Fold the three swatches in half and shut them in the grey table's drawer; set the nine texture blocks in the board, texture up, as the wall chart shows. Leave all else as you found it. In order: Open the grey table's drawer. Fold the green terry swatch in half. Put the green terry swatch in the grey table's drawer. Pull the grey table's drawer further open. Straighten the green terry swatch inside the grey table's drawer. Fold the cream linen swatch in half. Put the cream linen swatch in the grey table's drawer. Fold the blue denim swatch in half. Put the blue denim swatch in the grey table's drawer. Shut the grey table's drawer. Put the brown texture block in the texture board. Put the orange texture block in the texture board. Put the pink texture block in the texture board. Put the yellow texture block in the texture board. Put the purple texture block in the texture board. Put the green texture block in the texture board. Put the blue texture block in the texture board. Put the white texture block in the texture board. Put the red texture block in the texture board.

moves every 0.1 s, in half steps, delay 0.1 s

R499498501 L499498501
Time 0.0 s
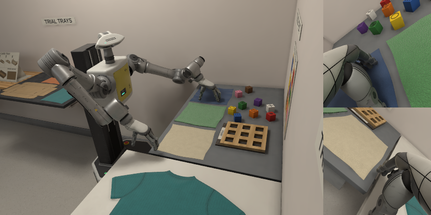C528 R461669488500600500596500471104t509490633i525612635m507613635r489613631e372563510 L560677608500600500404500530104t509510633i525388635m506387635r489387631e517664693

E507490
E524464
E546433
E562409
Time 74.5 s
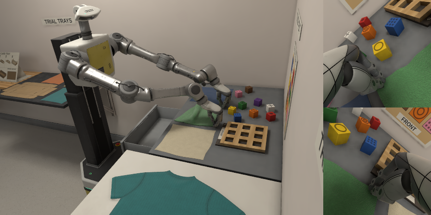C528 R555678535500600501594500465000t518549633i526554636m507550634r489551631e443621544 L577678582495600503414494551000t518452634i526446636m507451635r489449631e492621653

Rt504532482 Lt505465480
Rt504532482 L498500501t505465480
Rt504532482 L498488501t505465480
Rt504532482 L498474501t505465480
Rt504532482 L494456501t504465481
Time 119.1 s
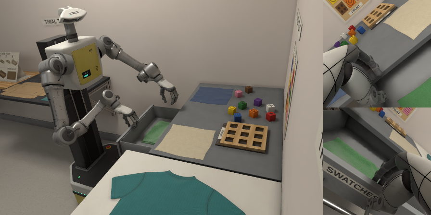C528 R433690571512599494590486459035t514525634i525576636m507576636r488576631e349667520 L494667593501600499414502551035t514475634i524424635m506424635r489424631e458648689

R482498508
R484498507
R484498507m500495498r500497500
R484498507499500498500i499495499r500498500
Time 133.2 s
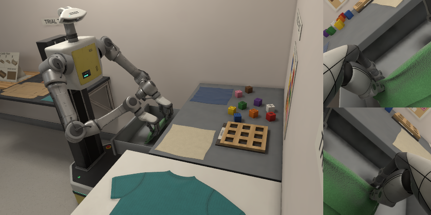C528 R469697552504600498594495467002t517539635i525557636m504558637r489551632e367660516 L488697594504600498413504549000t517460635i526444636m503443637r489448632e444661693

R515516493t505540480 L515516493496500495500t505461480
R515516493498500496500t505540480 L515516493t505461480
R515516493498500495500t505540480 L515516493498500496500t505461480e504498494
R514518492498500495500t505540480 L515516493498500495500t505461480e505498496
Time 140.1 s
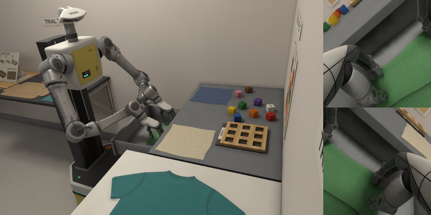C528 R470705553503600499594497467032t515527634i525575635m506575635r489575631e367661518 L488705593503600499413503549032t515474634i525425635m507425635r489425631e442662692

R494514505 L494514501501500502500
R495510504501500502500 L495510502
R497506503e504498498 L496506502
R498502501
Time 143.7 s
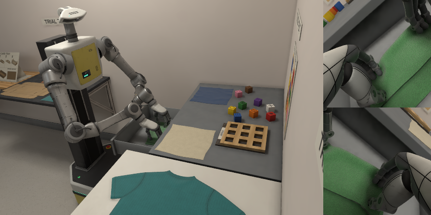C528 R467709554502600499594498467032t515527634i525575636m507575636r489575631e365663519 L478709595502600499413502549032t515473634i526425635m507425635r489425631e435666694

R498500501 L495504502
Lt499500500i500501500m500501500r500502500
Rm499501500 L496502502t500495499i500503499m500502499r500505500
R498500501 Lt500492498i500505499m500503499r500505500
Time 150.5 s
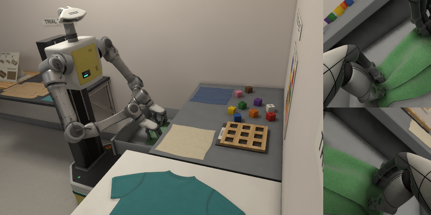C528 R467709554502600499594498467033t515526634i525575635m507575635r489575631e365663519 L476709595505600498407505536007t516466635i525446636m506441636r489448632e430670690

Lt505459481
Lt505460481i495522489m499513494
Rt500500501 Lt505460481i495523489m499513494
L499504503t505460481m500514494
Rm501500500 L501502502t505460480i494523488
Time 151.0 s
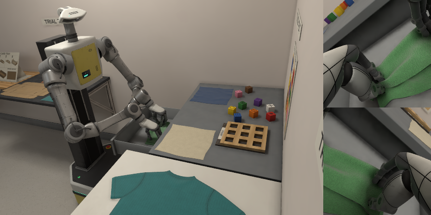C528 R467709555502600499594498467032t515527634i525575636m506575635r489575631e365663519 L476709594505600498407505536003t516464635i525446636m505442636r489448632e430670690

Rt500499500i500500499 L501498502t505459480
L500494500t506459480i493523488
L500490500t505459480
Ri500501500 L502486499t505459480m497513493
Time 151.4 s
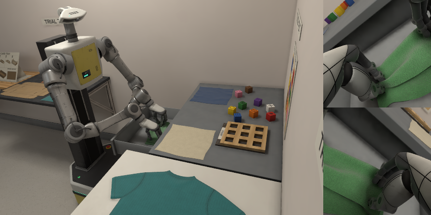C528 R467709554502600499594498467032t515526635i525574635m507575635r489575631e365663519 L477708595504600498407505536002t516463635i526446636m508443636r489448632e430670690

L502482499t505459480
L504480498t505459480m498513493
L504480498t505459480
L502482499t505459480
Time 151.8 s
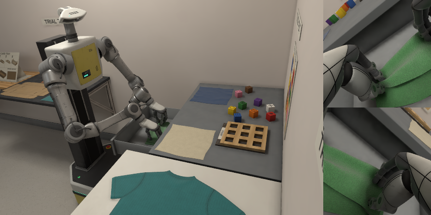C528 R467709554502600499594498467032t515526634i525575635m507575635r489575631e365663519 L477705594504600498407505536002t516463635i526446636m505444636r489448632e431669690

L502484499t505459480
L502486499t505459480
Ri501500501 L502488499t505459480
L500490500t505459480
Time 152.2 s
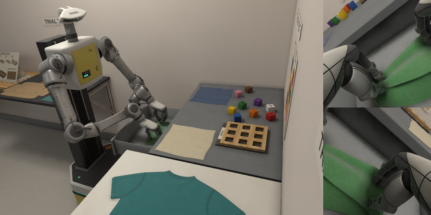C528 R467709554502600499594498467032t515526634i525575635m507575635r489575631e365663519 L478702594505600498407505536002t516463635i526446636m505444636r489448632e432669689

Rt500499500 Lt505459480
Rt500499499i500501500m499500500 L499496503t505459480
Lt505459480
Lt505459480
Lt505459480
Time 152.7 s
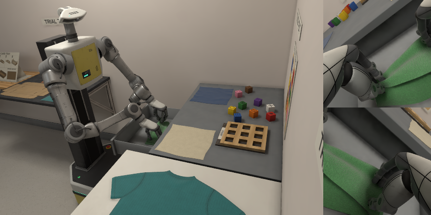C528 R467709554502600499594498467033t515526633i525575636m506575635r489575631e365663519 L478701594505600498407505536002t516463635i526446636m505444636r489448632e432669689

Lt505460482i493523489
Rt500500501 L495502502t503472488i496512494m501503496r500493501e506498504
Ri499501500m501501500 L492504506t500496497i500491500m502487500r500483501
L488506508t498514500i501478501m501478501r500471501
L486506508t497520500i499478500m500483500r500481499
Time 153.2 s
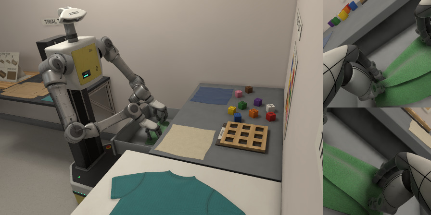C528 R467709554502600499594498467032t515526634i525575636m506575635r489575631e365663519 L477702595505600498407505536008t517461633i526439636m507436635r489436633e432669690

L488504508t497518500i498481498m500487499
L492502506t499507500i499492499r500496499
Lt500501500i500498499m500497500
L498500501i500501500
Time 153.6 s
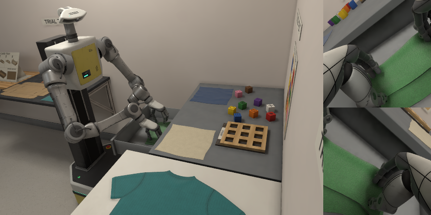C528 R467709554502600499594498467033t515527634i524575636m507575635r489575631e365663519 L475703596505600498407505536046t514480634i525418635m507419635r489421632e431669691

Ri501500500 Lt500499500
hold
Ri501499500
Rm499500501
hold
Ri499500500
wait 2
L500496504500502500500
Rm501500500 L502492510500504500500
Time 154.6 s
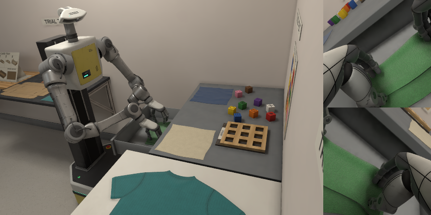C528 R467709554502600499594498467032t515526634i525575635m506575636r489575631e365663519 L475703596504600498407505536044t514479634i525419635m506419635r489419632e431669691

L505490515500506500500
L507488519499508498500
L507486521499508498500
L507486521502508499500
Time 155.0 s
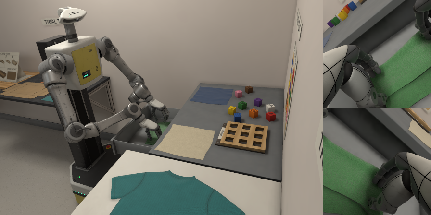C528 R467709554502600499594498467032t515526634i525575635m507575636r489575631e365663519 L477701599505600498409506541044t514479634i525419635m506419635r489419632e432668697

L506486517500508500500
L507488515500506500500
Rm500501499 L503492512500504500500
Ri501500499 L502494510
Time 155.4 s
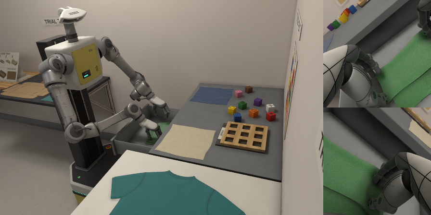C528 R467709554502600499594498467032t515526634i525575635m507575636r489575631e365663519 L478699602505600498411506545044t514479634i525419635m506419635r489418632e434666700

L502496505500502500500
hold
hold
Ri500500501
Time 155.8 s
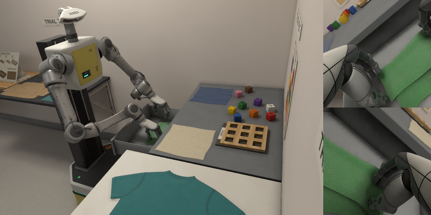C528 R467709554502600499594498467032t515526634i525575635m507575635r489575631e365663519 L479698603505600498411505546044t514479634i525419635m506419635r489418632e434665701

Rm499500501
Ri499500501 L496502502
Rt500500499 L496506502499500498500
L495510502
L495512502498500496500
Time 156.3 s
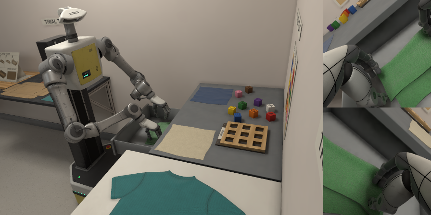C528 R467709555502600499594498467032t515527634i525575636m506575635r489575631e365663519 L478699604506600497411506546044t514479634i525419635m506419635r489418632e434665702

L493514503498500496500
Rt500500501i500501500 L492516506498500495500
Rm501501501 L492518506
L494518505498500496500e491502509
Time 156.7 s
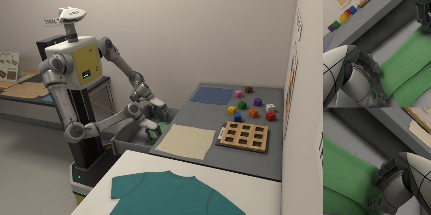C528 R467709555502600499594498467032t515526634i525575636m506575635r489575631e365663519 L477703605508600496412509546044t514479634i525419635m506419635r489418632e431667703

L495516502498500496500e493500508
Rt500499500 L495518504498500496500e490502507
Rm500500499 L495516502e489504505
L496516502499498498500e492504502
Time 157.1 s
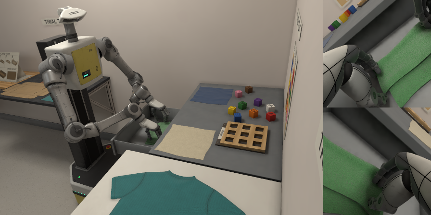C528 R467709554502600499594498467032t515527634i525575636m507575636r489575631e365663519 L476707605510599495412512546044t514479634i525419635m506419635r489418632e429667705

Ri500500499 L498512501
L498510501
L498506501
Ri501500500 L498504501
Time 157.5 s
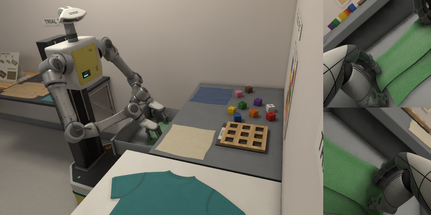C528 R467709554502600499594498467032t515526634i525575635m507575635r489575631e365663519 L476709605511599495412512545044t514479634i525419635m506419635r489418632e427668705

hold
Rm500500501
Ri500500501
hold
L499500498t500499500i500501500m500502500r500502500
L501500497t501496500i500504500m500505500r500506500
Ri499500500 L502500495
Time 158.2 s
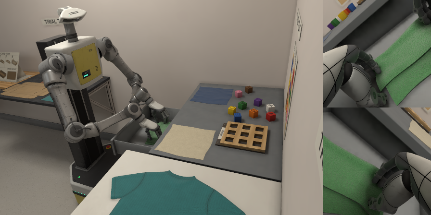C528 R467709554502600499594498467032t515526634i525575636m507575636r489575631e365663519 L476710605511599495412512545044t514479634i525419635m506419635r489419632e427668705

L504500494t501496500i500504500m500505500r500506500
L504498494t501496500i500504500m500505500r500506500
L505498496i500504500m500505500r500506500
Rm500501500 L505498498t501496500i500504500m500505500r500506500
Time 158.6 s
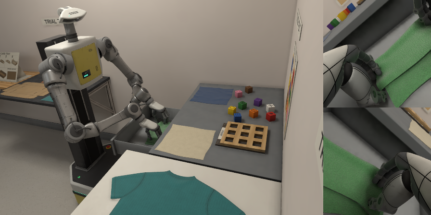C528 R467709554502600499594498467032t515526634i524575636m507575636r489575631e365663519 L477710604511599495412512545032t515474634i525425635m506427635r489428632e428668704

L505498498t501496500i500504500m500505500r500506500
L505500498i500503500m500505500r500506500
L505500496t501496500i500503500m500505500r500506500
L505498496t501496500i500503500m500505500r500506500
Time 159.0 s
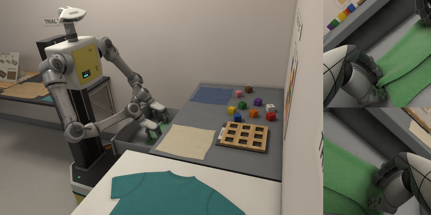C528 R467709555502600499594498467032t515526634i524575636m507575635r489575631e365663519 L479710603511599495412512545022t515470634i525431635m506433635r489436632e428668703

Ri501500500m499500500 L504498498t501496500i500503501m500505500r500506500
L504500498t501496500i500503501m500505500r500506499
L505500498t501496500i500504500m500505500r500506499
L505498498t501496500i500505500m500505500r500506500
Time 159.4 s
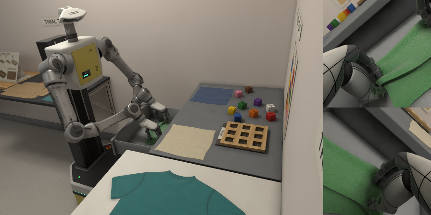C528 R467709554502600499594498467032t515526634i525575636m506575635r489575631e365663519 L480710603511599495412512545013t516466634i524435635m506438636r489443632e429668702

Rm501501500 Lt501496500i500504500m500506500
Lt501495500i500504500m500506499
Lt501495500i500505500m500507499
Ri499500500 Lt501493500i500505500
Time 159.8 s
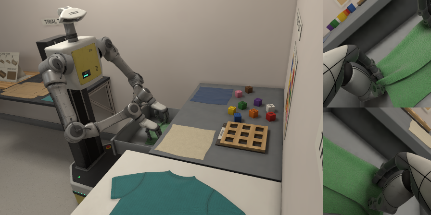C528 R467709554502600499594498467032t515526634i525575636m507575635r489575631e365663519 L480709602511599495412512545005t516463635i525440636m507444636r489449632e429667702

Lt501497499i500506499m500503498
Li500507499
Lt502487496i499506498m499506497
Ri500500499 Lt503472491i497512495m499511496
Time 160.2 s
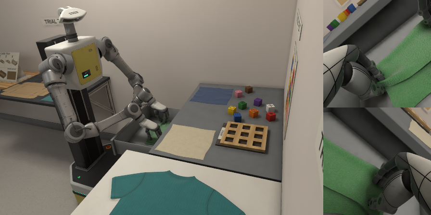C528 R467709554502600499594498467032t515527634i525575636m507575635r489575631e365663519 L481709602511599495412512545004t516464635i525444636m507444636r489449632e429667702

Lt505460482i495518490m499514493
Rm499500500 Lt506457479i495520489m498515492
Lt506458479
Lt506458479i495519490
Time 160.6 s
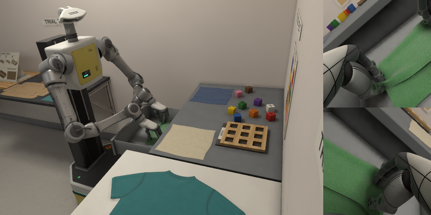C528 R467709554502600499594498467032t515527634i525575635m506575635r489575631e365663519 L480709602511599495412512545000t517461635i524445635m510443637r489449632e429667702

Rm501500500 Lt506458479
Rt500499501i500500501 L499498498t506458479i495520490
L499496498t506458479m495517491
L502492499t506458479
Ri501500500 L502488499t506458479
L503482497t506458479
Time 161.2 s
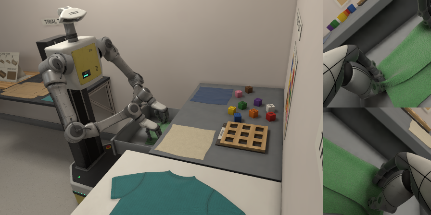C528 R467709554502600499594498467032t515527635i525575635m507575635r489575631e365663519 L481708602511599495412512545000t517461635i526446635m509443638r489449632e430667702

L503480497t506458479
Rt500499499i500501500 L503480497t506458479
L501482497t506458479
L501484497t506458479
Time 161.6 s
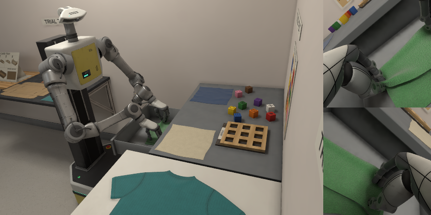C528 R467709554501600499594498467032t515526634i525575635m507575635r489575631e365663519 L482705601511599495412512545000t517461635i526446635m508443638r489449632e432667701

Rm499500501 L502488499t506458479
L502490499t506458479
L500492500t506458479
Lt506458479
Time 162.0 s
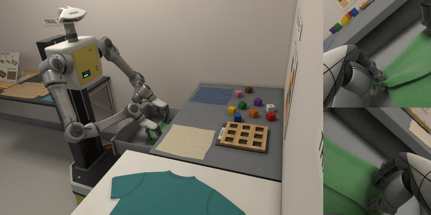C528 R467709554502600499594498467033t515526634i525575635m506575636r489575631e365663519 L482702601511599495412512545000t517461635i526446635m508443638r489449632e432666700

Ri499500500 Lt506458479
Lt506458479
Rt500500501 Lt506458479
Rm501501500 Lt506458479
L499494498t506458479
L501492497t506458479e514494498
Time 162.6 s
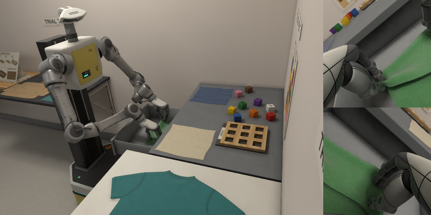C528 R467709554502600499594498467032t515527635i524575635m506575636r489575631e365663519 L482702601511599495412512545000t517461635i526446635m508443638r489449632e432666700

Ri501500501 L504488494501502502500t506458479e517492494
L506484493t506458479e516494491
L507480490500500504500t506458479e516494486
L507478490t506458479
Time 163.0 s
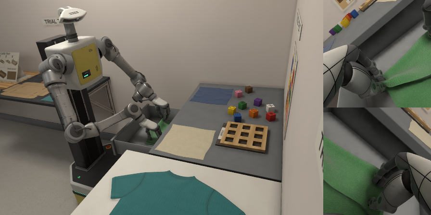C528 R467709554502600499594498467032t515527635i525575636m507575636r489575631e365663519 L483700600510599495412511546000t517461635i526446635m508443638r489449632e435665699

Rt500499499 L508476490502500504500t506458479
Ri500501499 L508476490t506458479
Rm499500499 L509476487501500502500t506458479
L508478488502500504500t506458479
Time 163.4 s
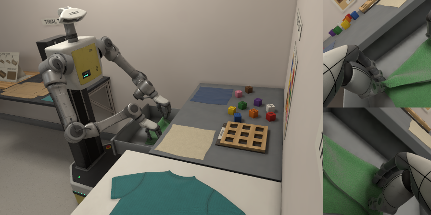C528 R467709554502600499594498467033t515526634i525575636m507575635r489575631e365663519 L485695597508600496412509546000t517461635i526446635m508443638r489449632e438664696

L508476488t506458479
L507476486502500504500t506458479
L507478486t506458479
Rt500500501m501501501 L507478486501500502500t506458479
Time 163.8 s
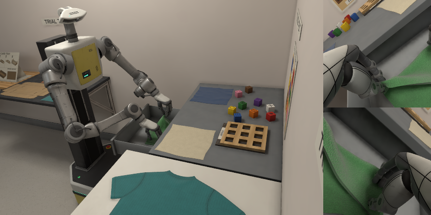C528 R467709554502600499594498467033t515526634i525575635m506575635r489575631e365663519 L487691594505600497411506546000t517461635i526446635m508443638r489449632e442662693

Ri499500500 L505480487501500502500t506458479
L503484488502500504500t506458479
L497490493t506458479
L490498498t506458479
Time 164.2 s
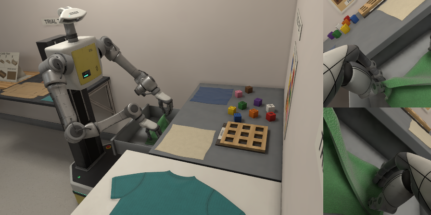C528 R467709554502600499594498467033t515527634i524575635m507575635r489575631e365663519 L488687592503600498411504546000t517461635i526446635m508443638r489449632e444661689

Rm500500501 L483506506t506458479
Ri501499501 L480510509t506458479
L478512510t506458479e492504512
L477512508t506458479
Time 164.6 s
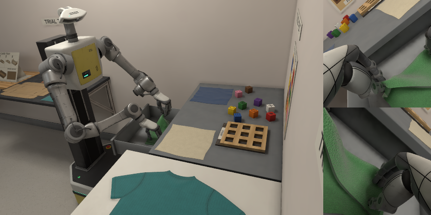C528 R467709554502600499594498467032t515527634i525575636m507575636r489575631e365663519 L484689593503600498411504546000t517461635i526446635m508443638r489449632e443662690

L478514510t506458479
Rm499500500 L480514509t506458479
Ri500500499 L481514511t506458479
Rm500501499 L481514511t506458479
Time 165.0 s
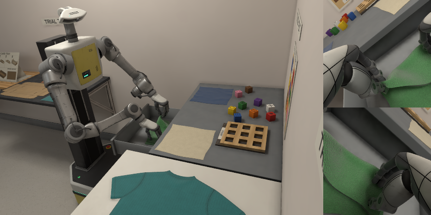C528 R467709554502600499594498467032t515527634i525574636m506575636r489575631e365663519 L481692595503600498411504546000t517461635i526446635m508443638r489449632e440663692

Rt500500499 L481516511t506458479
L483514510499500498500t506458479
L483516510t506458479
L481516511t506458479
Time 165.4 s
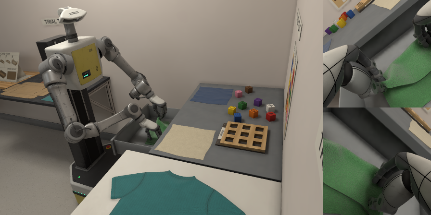C528 R467709554502600499594498467032t515527634i525575635m506575635r489575631e365663519 L477695597504600497411505546000t517461635i526446635m508443638r489449632e437665694

Ri499501500 L481516511t506458479
Rm500500501 L483516510t506458479
Rt500500501 L484518509499500498500t506458479
L486518508t506458479
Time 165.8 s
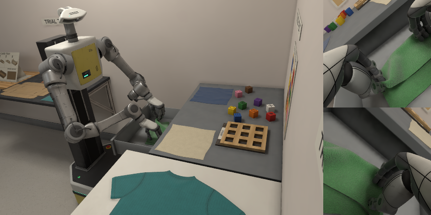C528 R467709554502600499594498467033t515526634i524575635m506575635r489575631e365663519 L473699599504600497411505546000t517461635i526446635m508443638r489449632e432667698

L486520508t506458479
L486520508t506458479
Ri501500501 L488520508499500498500t506458479
Rt500499500 L490518507t506458479e493500510
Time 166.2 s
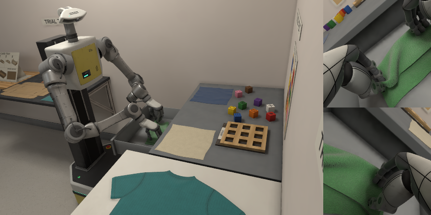C528 R467709554502600499594498467032t515527634i524575635m506575635r489575631e365663519 L471703600505600497411506546000t517461635i526446635m508443638r489449632e430668699

L491516504t506458479
L494512505t506458479
L493510503t506458479
L495506502499500498500t506458479
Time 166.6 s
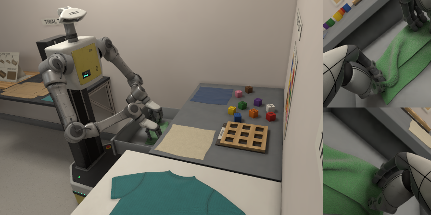C528 R467709554502600499594498467032t515526634i525575636m506575636r489575631e365663519 L469707601506600497411507546000t517461635i526446635m508443638r489449632e428669701

Lt506458479
Lt506458479
Ri500500499 Lt506458479
Rm500501500 Lt506458479
Lt506458479
Ri499500500 L499496503t506458479
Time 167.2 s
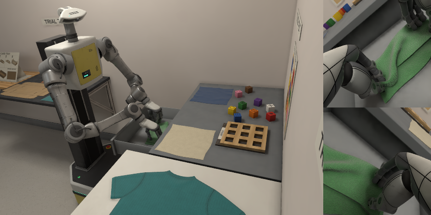C528 R467709554502600499594498467032t515526634i525575635m506575635r489575631e365663519 L469707602506600496411507546000t517461635i526446635m508443638r489449632e427669702

L501494502t506458479
L502490504t506458479
L503488503501500502500t506458479
L504484505t506458479
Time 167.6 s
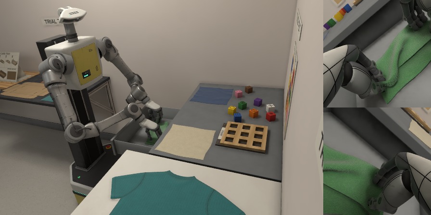C528 R467709554502600499594498467032t515527634i524575635m506575635r489575631e365663519 L469706602506600496411507546000t517461635i526446635m508443638r489449632e427669702

L506482504t506458479
L506480504503500501500t506458479
Ri501500501 L506480504t506458479
L504482505t506458479
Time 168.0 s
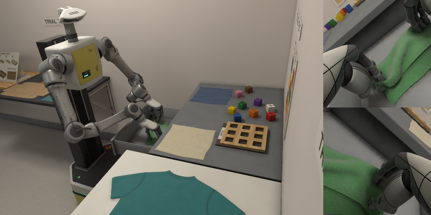C528 R467709554502600499594498467032t515527634i524575635m506575635r489575631e365663519 L471703603505600497411506546000t517461635i526446635m508443638r489449632e429668702

L504484505t506458479
L502488508t506458479
L498494510t506458479
Rt500499499i500500499 L494502511t506458479
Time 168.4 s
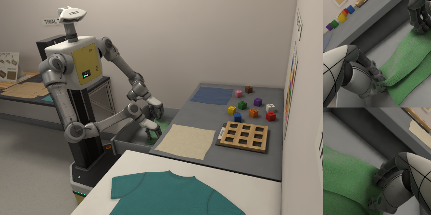C528 R467709554502600499594498467032t515526634i525574636m506575635r489575631e365663519 L472700604505600498411506546000t517461635i526446635m508443638r489449632e430667703

L492506510t506458479
L491512509t506458479
L492514506t506458479
Rt500500501 L495516502t506458479
